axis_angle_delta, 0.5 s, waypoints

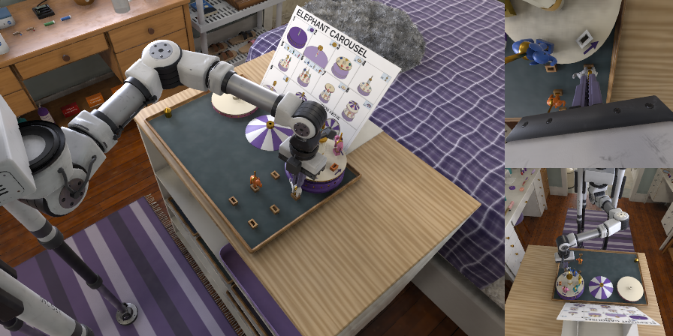R 759 -127 84, 0 0 -100, 31 -95 0, 3. Base. Camera 364 -550 858, 32 53 -79, 86 -51 0

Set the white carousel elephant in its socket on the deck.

position: 0.3 0.0 3.5; rotation: 0.00 0.00 -1.00 6.2; gripper: 0.0
base: 0.0 0.0 0.0
